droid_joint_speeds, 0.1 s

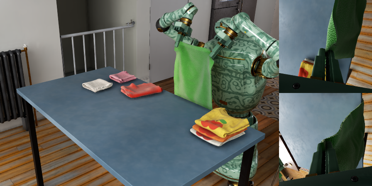R joints 150 34 -76 106 -122 129 -61, 503 -123 1112, 48 7 -87, -88 0 -48, 3. L joints 141 43 -67 112 -111 112 -55, 500 120 1109, 46 -35 -82, -87 1 -49, 4. Torso joints 119. Base. Camera 1763 1037 1553, -59 -70 -40, -77 64 0

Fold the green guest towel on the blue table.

[-0.20, -0.03, -0.13, -0.13, -0.18, -0.28, -0.01, 1.00, -0.19, -0.05, -0.15, -0.15, -0.20, -0.26, -0.12, 1.00, 0.000, 0.000, 0.000, 0.00]
